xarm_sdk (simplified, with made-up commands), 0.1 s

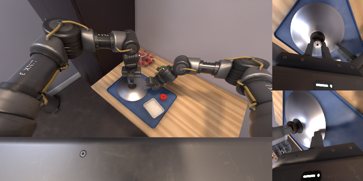R 507 -67 30, 12 52 -85, 17 -85 -50, 0. L 528 28 77, 0 0 -100, -5 -100 0, 26. Base. Head 0 58. Camera 118 0 628, 53 0 -85, 0 -100 0
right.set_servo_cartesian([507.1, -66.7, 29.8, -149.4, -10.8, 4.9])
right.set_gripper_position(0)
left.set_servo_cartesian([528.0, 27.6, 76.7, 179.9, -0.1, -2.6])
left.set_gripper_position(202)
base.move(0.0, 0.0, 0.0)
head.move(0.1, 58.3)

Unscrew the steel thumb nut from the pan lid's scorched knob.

right.set_servo_cartesian([506.3, -67.7, 23.7, -149.9, -10.6, 5.1])
left.set_servo_cartesian([528.2, 28.5, 76.5, 180.4, 0.0, -15.1])
left.set_gripper_position(318)
